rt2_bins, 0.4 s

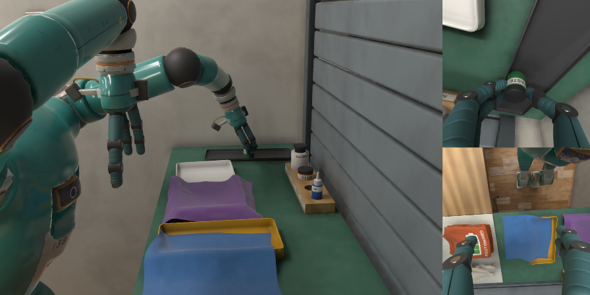R 327 -176 243, 0 0 -100, 0 100 0, 126, tips 0 -75 146, 12 74 147, -12 74 147. L 577 484 44, 37 10 -92, -27 96 0, 26, tips 0 22 145, 12 -22 147, -12 -20 146. Base. Camera 484 -841 477, 0 95 -31, 100 -1 -3

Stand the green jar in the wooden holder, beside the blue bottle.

0 128 128 128 128 128 128 0 128 128 128 128 128 128 128 128 128 128 128 134 128 128 126 233 128 127 128 128 130 127 128 130 128 128 128 128
